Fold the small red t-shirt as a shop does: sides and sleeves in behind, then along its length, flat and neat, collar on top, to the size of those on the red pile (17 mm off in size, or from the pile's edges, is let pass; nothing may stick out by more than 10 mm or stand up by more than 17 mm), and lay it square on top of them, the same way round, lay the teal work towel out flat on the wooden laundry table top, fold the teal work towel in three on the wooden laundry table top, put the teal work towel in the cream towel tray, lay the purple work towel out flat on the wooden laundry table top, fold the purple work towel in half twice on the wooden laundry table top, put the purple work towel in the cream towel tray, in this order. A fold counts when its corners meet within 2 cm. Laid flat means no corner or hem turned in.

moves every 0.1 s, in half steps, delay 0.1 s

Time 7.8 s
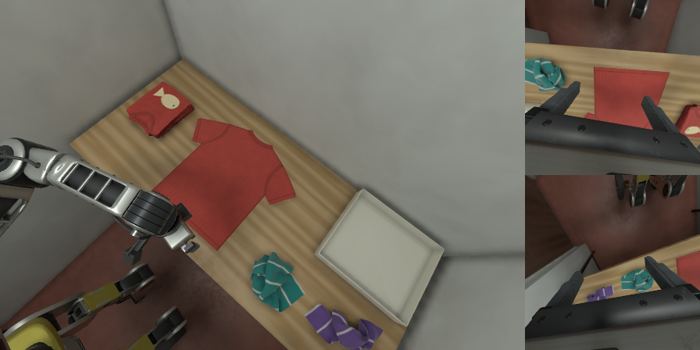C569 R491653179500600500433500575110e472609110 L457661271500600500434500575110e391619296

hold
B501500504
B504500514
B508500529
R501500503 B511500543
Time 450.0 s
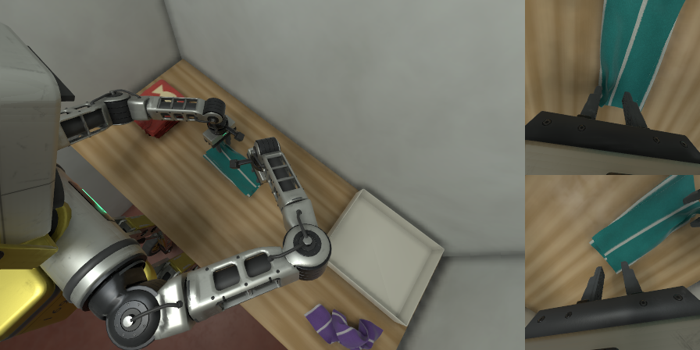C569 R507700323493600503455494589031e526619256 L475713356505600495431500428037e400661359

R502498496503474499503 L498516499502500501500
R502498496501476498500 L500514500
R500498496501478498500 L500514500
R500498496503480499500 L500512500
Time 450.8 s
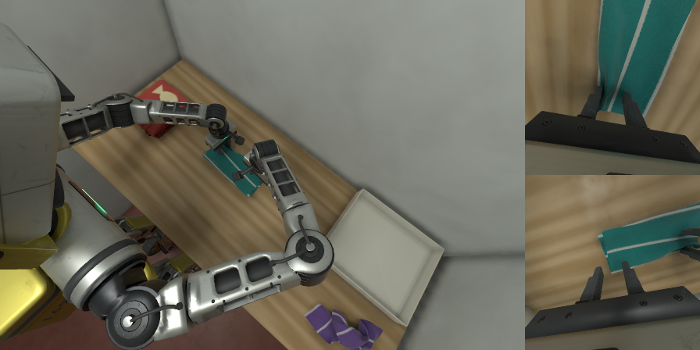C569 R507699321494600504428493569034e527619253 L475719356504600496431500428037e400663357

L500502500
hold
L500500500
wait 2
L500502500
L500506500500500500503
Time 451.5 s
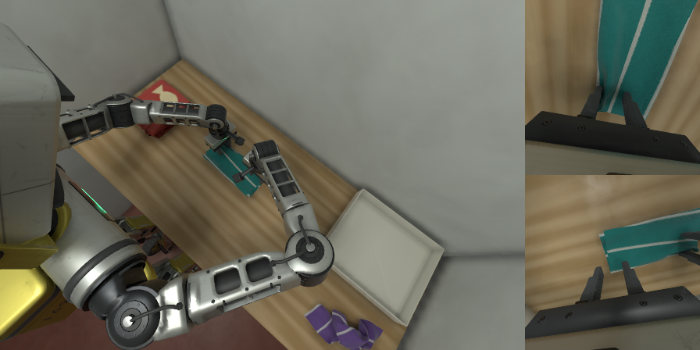C569 R507699321495600505425493566034e527619253 L475720356504600496431500428037e400663357

L498508499
L499506497500500500504
L499506497
L497506496500500500504
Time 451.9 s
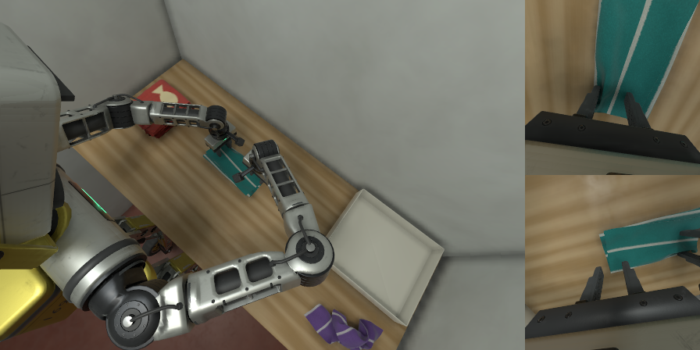C569 R507699321495600505425493566034e527619253 L475721356504600496431500428044e400663357

L496506498
L496508498500500500504
L496510498
L496508498499500502505
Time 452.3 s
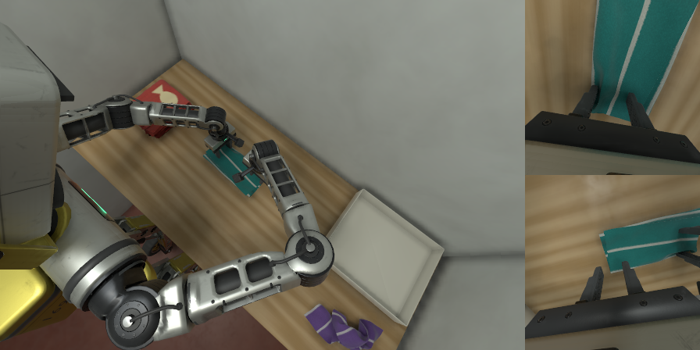C569 R507698321495600505425493566034e527619253 L474721355505600496431500428052e400664357

L496508495
hold
hold
hold
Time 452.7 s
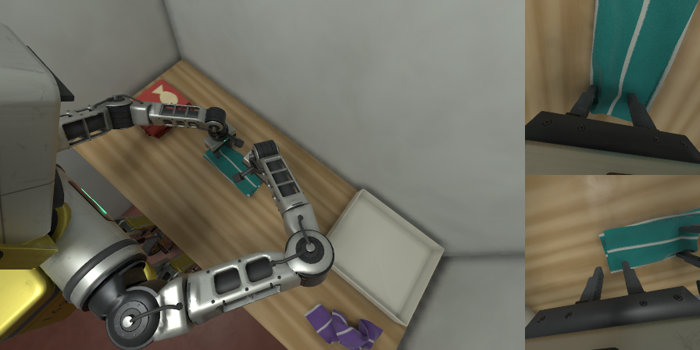C569 R507699321495600505425493566034e527619253 L474721355504600496431500428057e400664357

L496508498
L496508498499500502503
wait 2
L498508499500500500497
L498508499500500500490
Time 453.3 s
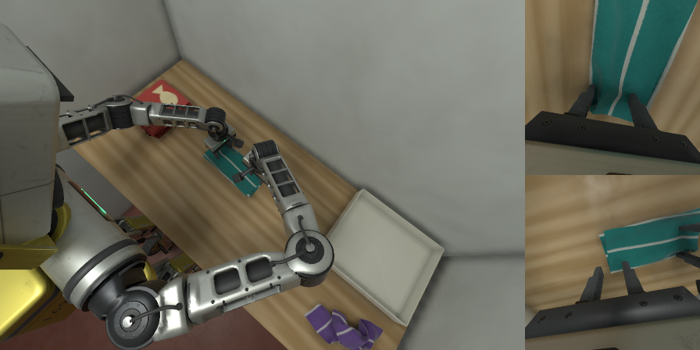C569 R507699321495600505425493566034e527619253 L474721355504600496431500428060e400664357

hold
L497508501499500502509
hold
hold
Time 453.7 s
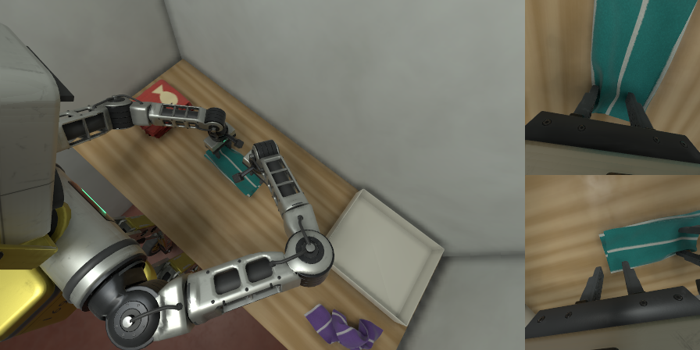C569 R507699321495600505425493566034e527619253 L474721355504600497431501428050e400664357

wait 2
L496508498
L495508497500500500505
L495508497
L495508497499498502503
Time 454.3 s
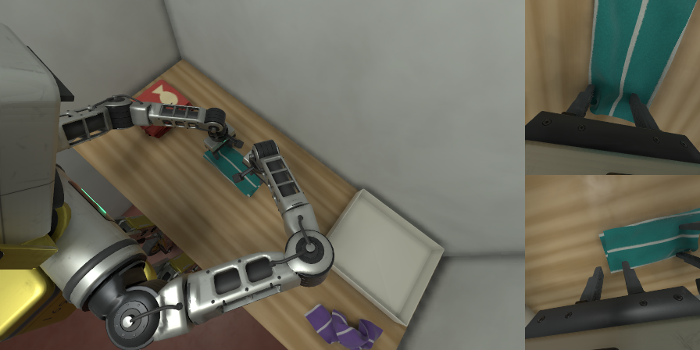C569 R507699321495600505425493566034e527619253 L474721355504600497431501428063e399664357

L496508495
L496508495
hold
hold
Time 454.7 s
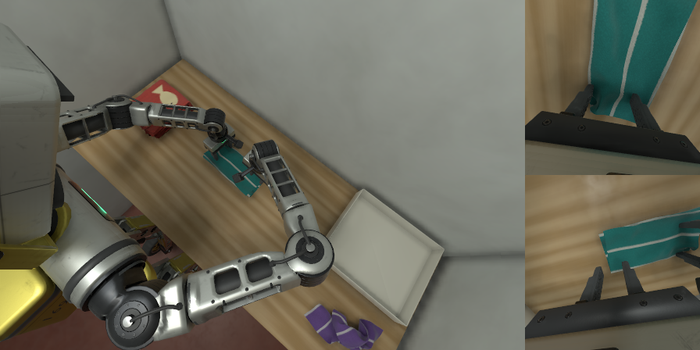C569 R507699321495600505425493566034e527619253 L473721354504600497431500427066e399664357

hold
L496506498498500499503
L496504498
L497498501
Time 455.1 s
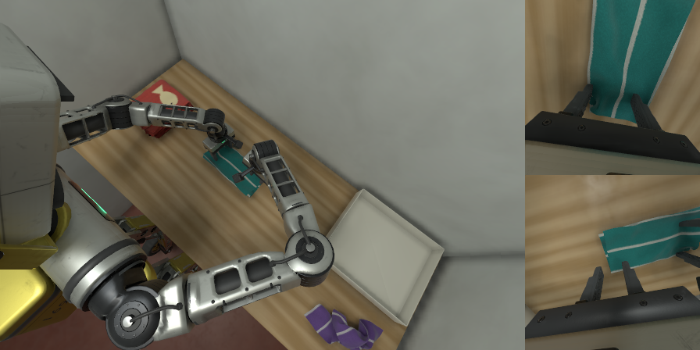C569 R507699321495600505425493566034e527619253 L473721354504600497431500427069e399664357

L497492501499500502497
L499484502
L500478500
L500474500
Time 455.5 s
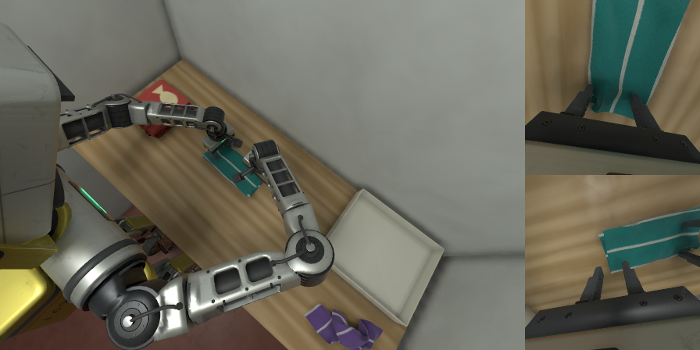C569 R507699321495600505425493566034e527619253 L473719354504600496431500427066e399664358

L500472500
L502472501
L500476500500500500503
L500482500
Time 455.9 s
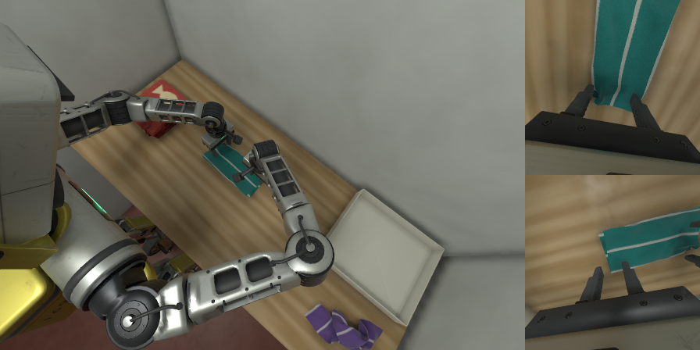C569 R507699321495600505425493566034e527619253 L473713354504600496431500427066e399662359

L500490500
hold
hold
hold
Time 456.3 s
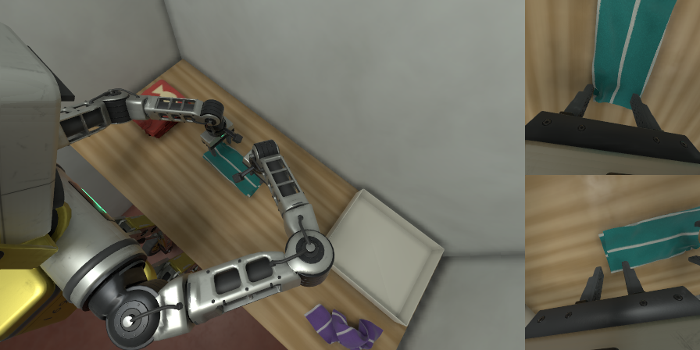C569 R507699321495600505425493566034e527619253 L473711354504600496431500427069e399661360

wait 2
L495500504500500500495
L490500506
L486500509
L484502510500498500495
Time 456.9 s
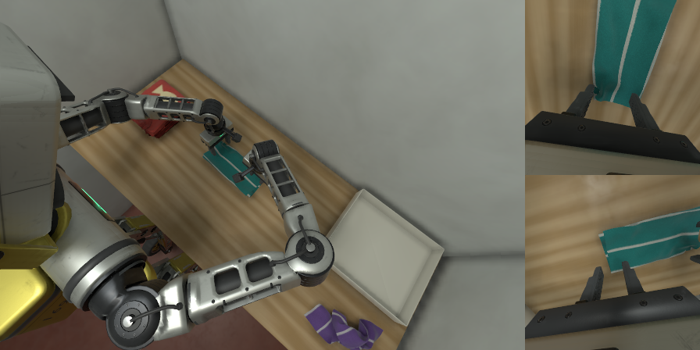C569 R507699321495600505425493566034e527619253 L472711354504600496431500427064e398661360

L483502511
L484502510502498501495
L486502509
L487502507500500500495
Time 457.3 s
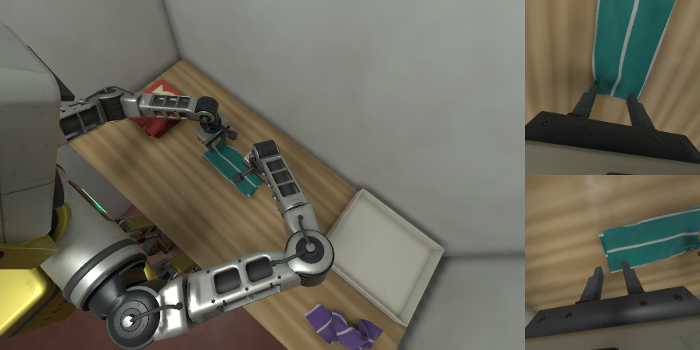C569 R507699321495600505425493566034e527619253 L468711357504600497432500427054e394661362

L492504507
L495506504
L499512502
L500518500
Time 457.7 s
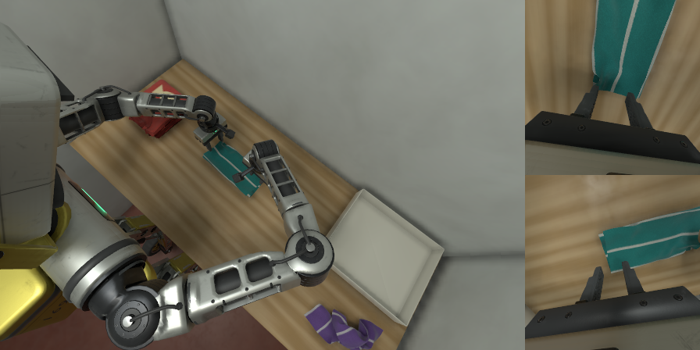C569 R507699321495600505425493566034e527619253 L467712358504600497432500427049e392661362

L502520501
L503520504500500500504
L504520505e504512493
Re498494504 L504518502500500500505
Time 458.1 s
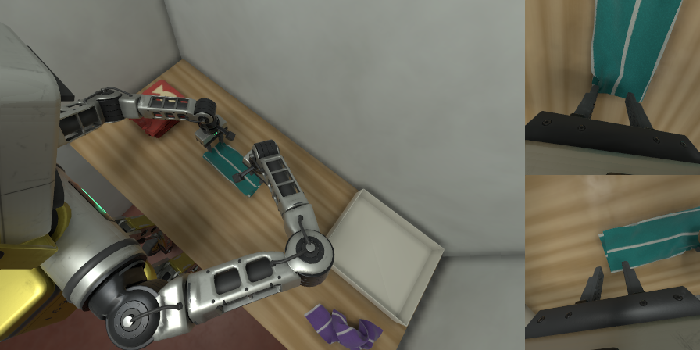C569 R507699321495600505425493566034e527619253 L467716359504600497432500427050e392662361

L503514504
L501512503
L502510501
L500510500
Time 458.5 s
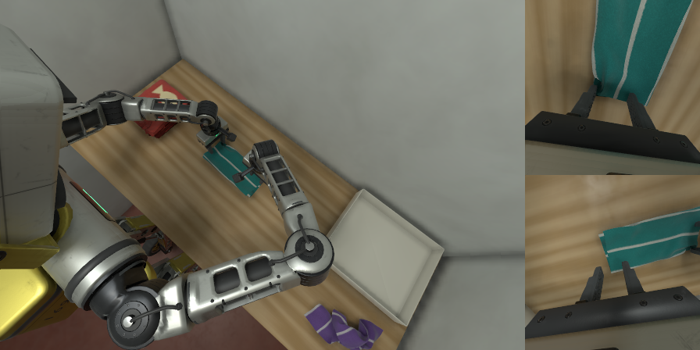C569 R507699321495600504425493566034e527618253 L467720359504600496432500427055e393664360

L500506500
L500506500
hold
hold
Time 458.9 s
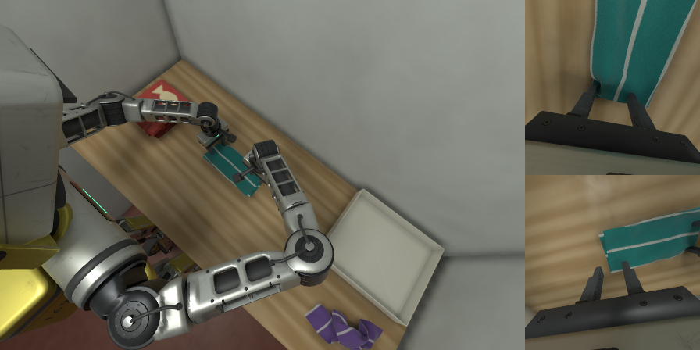C569 R507699321495600505425493566034e527618253 L467721359504600497432500427055e393665360

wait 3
L501500503500500500504
L503496504500500500507
L503492504
L504486502
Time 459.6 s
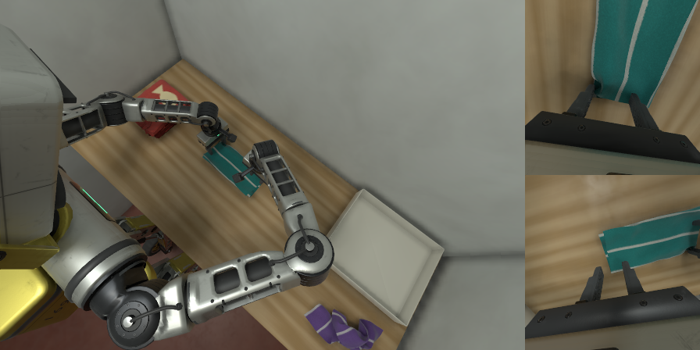C569 R507699321495600505425493566034e527618253 L467721359504600497432500427062e393664360

L502480501
L502476501
L501472503
L500470500500500500503
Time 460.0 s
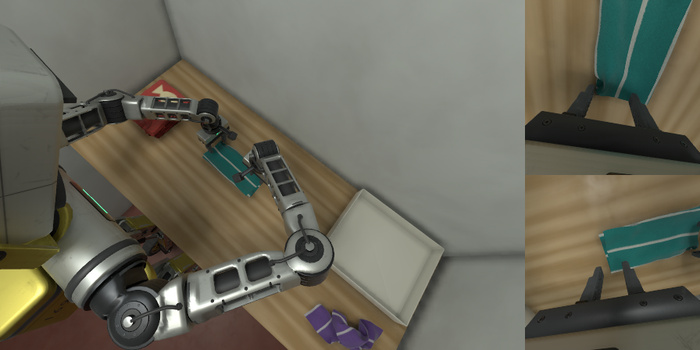C569 R507699321495600505425493566034e527618253 L468717360504600497432500427062e394663361

L500474500
L500480500
L500488500
hold
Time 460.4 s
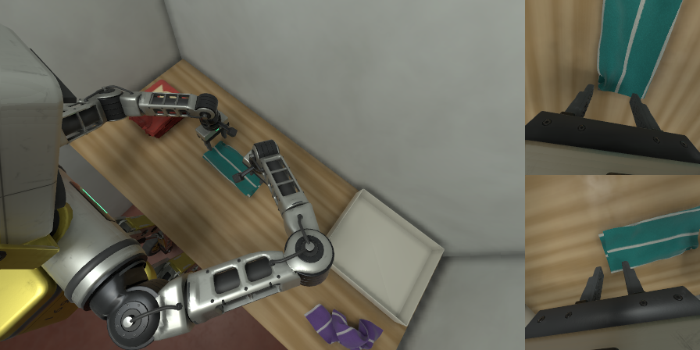C569 R507699321495600505425493566034e527618253 L468711360504600497432500427065e394661362

hold
hold
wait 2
R499500502499506502500 L501500498500500500497
R496500503499512502500 L500500496500498500495
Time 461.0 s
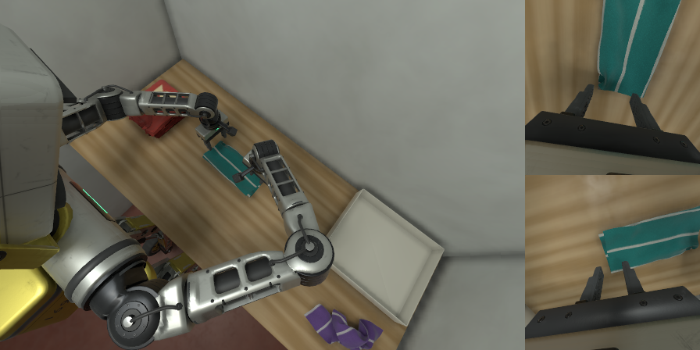C569 R507699321495600505425493566034e527618253 L468711360504600497432500427065e394661362

R496500503500516500500 L501500494498498499496
R496500503500516500500 L502500492498500499495
R496500503499518502500 L500500491
R495502504499520502500 L501502489500500500496
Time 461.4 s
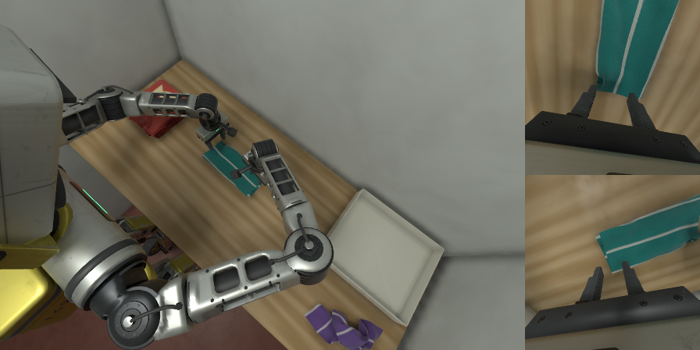C569 R506699322495600505434493575034e527618254 L468711358504600496432500426055e394661362

R495502504499522502500 L500502491
R495502504499524502500 L501502489499500497495
R496502503499526502500 L501502489
R496504503497526501500 L501502489498498499496
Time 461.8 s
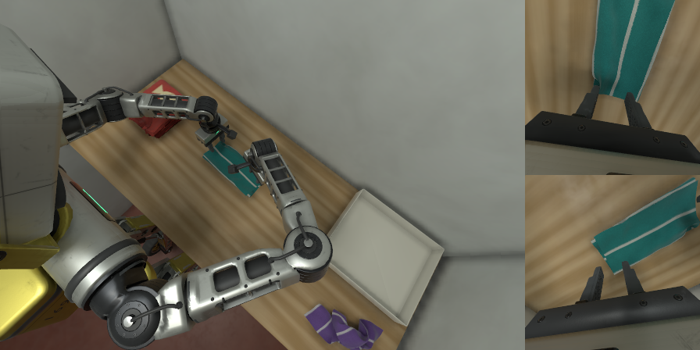C569 R505699322494600505448493585034e527619255 L469711356505600496433500426046e394662362

R495504504497528501500 L503502490
R494506503499528502500 L503502490498498499497
R494506503499530502500 L501502489
R496506503498530504500 L501502489499500497497
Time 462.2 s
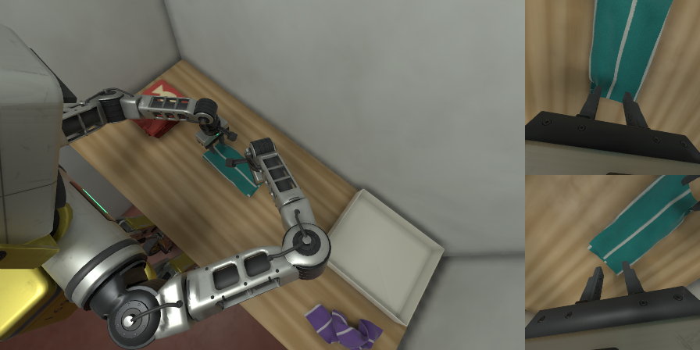C569 R504700323494600505467494594034e526619256 L469712354506600495434500425039e394662361

R496508503498532504500 L502502492
R496510503499532502500e497496505 L501502494498498499500
R495510504499532502500 L500504496
R495508504499532502500 L501504498498500499500
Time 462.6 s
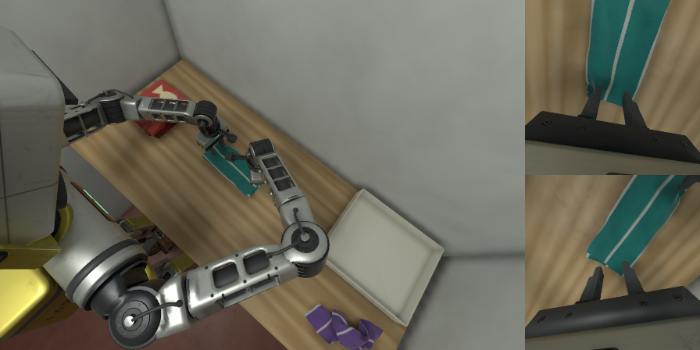C569 R503702324493600505488494599034e526619257 L469712352507600494434500425036e394664361

R496510503499534502500 L501502498
R497514501496534503500 L501504498
R497514501496532503500 L500506500
R496514503499532502500 L500508500
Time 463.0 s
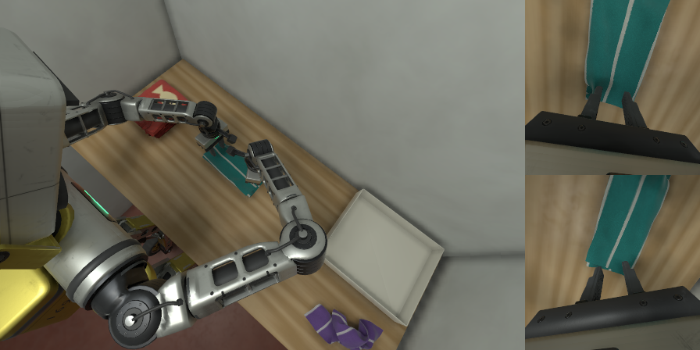C569 R502704324492600505516496599034e525620258 L469713352507600493434500425036e394664361

R496514503499532502500 L500508500
R497514501499530502500 L500508500
R500514500499530502500 L500508500
R500516500499530502500 L498510499
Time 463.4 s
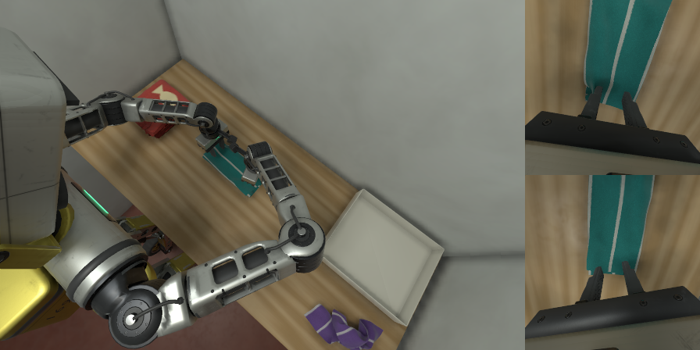C569 R502707325492600506539497592034e525622259 L469715352507599493434500425036e393665360

R499516502499528502500 L498510499
R499514502499526502500 L500510500
R500514500499524502500 L502510501
R500514500499522502500 L500510500
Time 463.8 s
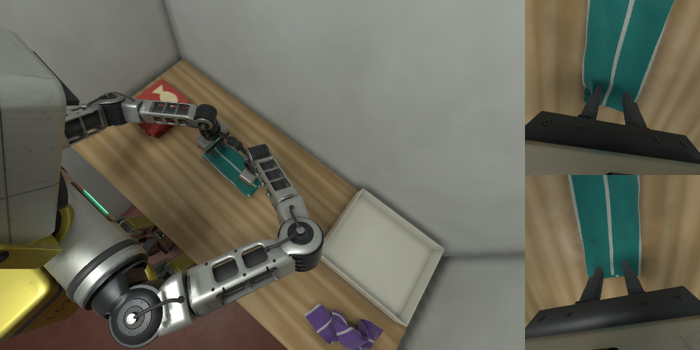C569 R502710325492599507556499583034e525624260 L469717352507600493434500425036e393665360

R500516500499516502500 L500508500
R500520500500510500500 L500508500
R500524500 L500508500
R500526500500500500500 L500508500
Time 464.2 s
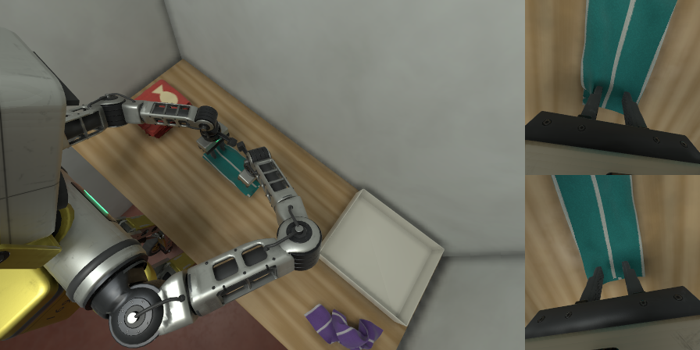C569 R502715325492599507566500575034e525626260 L469719352507600493434500425036e393666360

R500526500 L500506500
R500524500 L501506498
R500514500
hold
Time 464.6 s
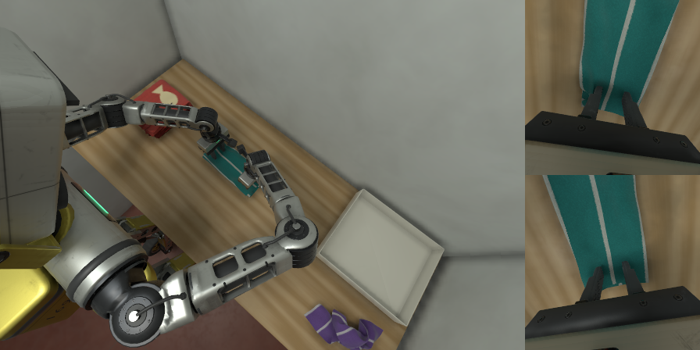C569 R502720325492599507566500575034e524629261 L469720352507600493434500425036e393667359

L500498500501500498497
hold
hold
hold
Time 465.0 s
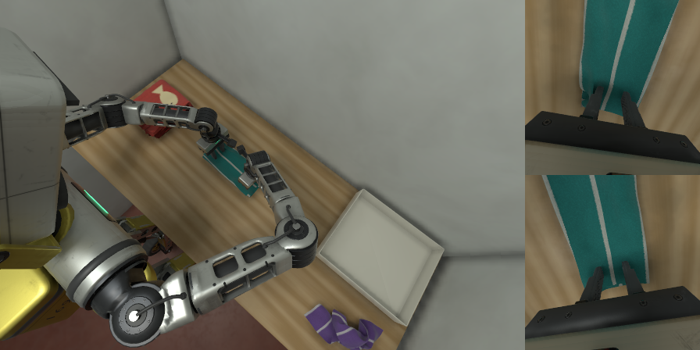C569 R502720325492599507566500575034e524629261 L469720352508599494434501425033e393667359

hold
R500500500 L500502500
R500502500 L500504500
R500506500 L500508500500500500503
R500506500 L500508500500500500503
R500506500 L500508500
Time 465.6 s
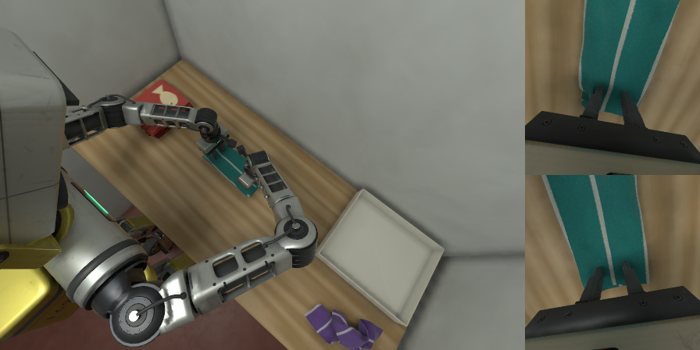C569 R502721325492599507566500575034e524630262 L469721352508599494434501425036e393667359

R500506500 L500508500500500500497
R500506500500500500497 L500508500499500502496
hold
hold
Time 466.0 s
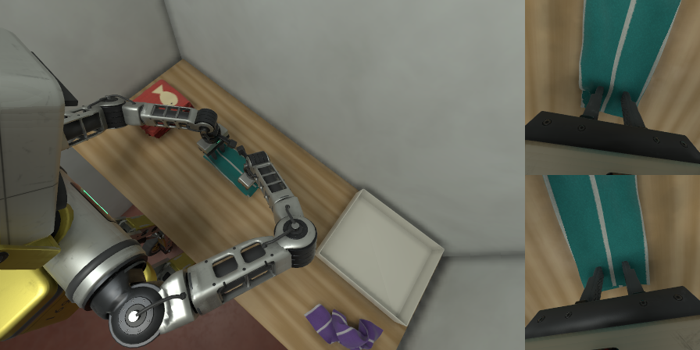C569 R502721325492599507566500575034e524630262 L469721352508599494434500425033e393667359

hold
R500506500500500500495 L500506500500500500495
hold
R500506500498500499497 L500506500500500500497
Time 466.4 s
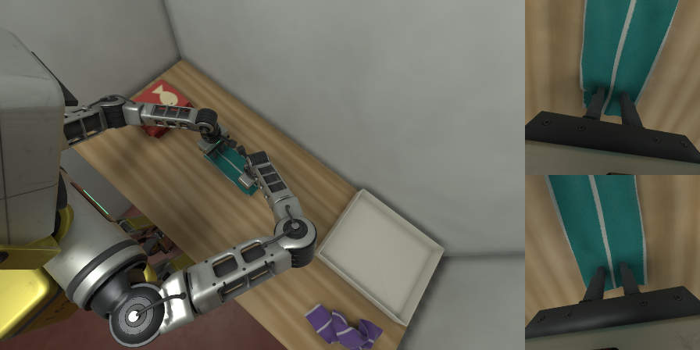C569 R502721325492599507566500575027e524630262 L469721352508599494434501425028e393667359

L500508500
R501506498500500500496 L497508501499500502495
hold
hold
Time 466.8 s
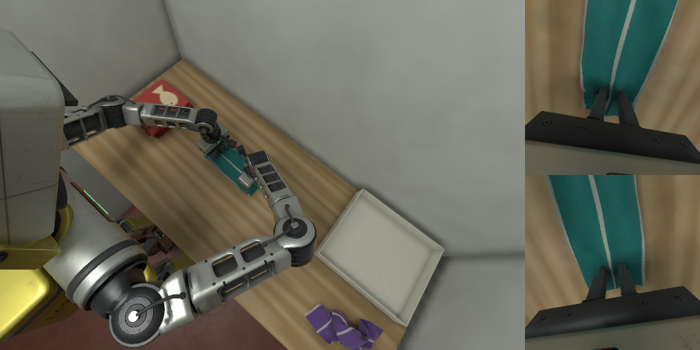C569 R502721325493599507566500575021e524630262 L469721352508599493434501425021e393667359

hold
R501506498499500502495 L499508502500498500495
hold
R501508498498500499497 L499508502499500502497
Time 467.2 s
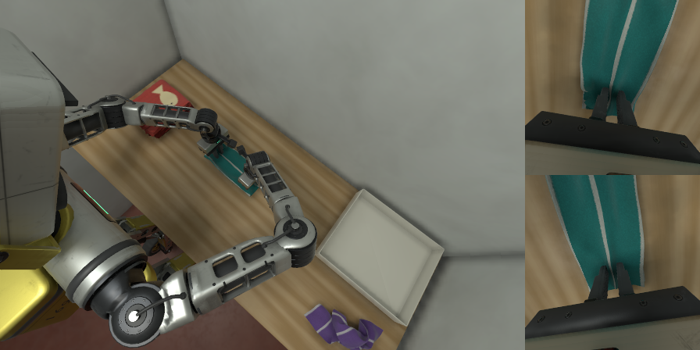C569 R502721325492599507566500575016e524630262 L469721352508599493434501425016e393667359

hold
R501506498500500500496 L498508499500500500496
hold
R501508498499500502497 L497508501499500502497
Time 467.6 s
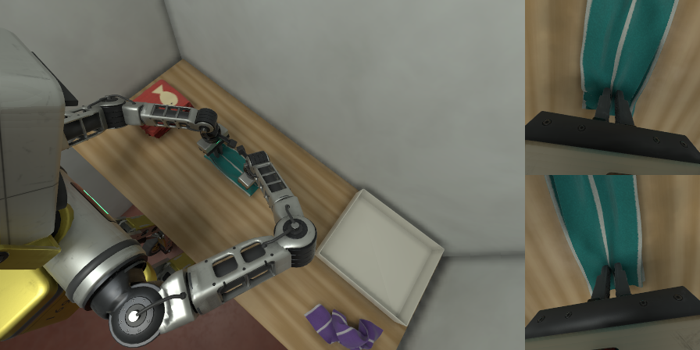C569 R502721325492599507566500575010e524630262 L469721352508599493434500425010e393667359

hold
R501506498498500499497 L499506502500500500497
L499508502
hold
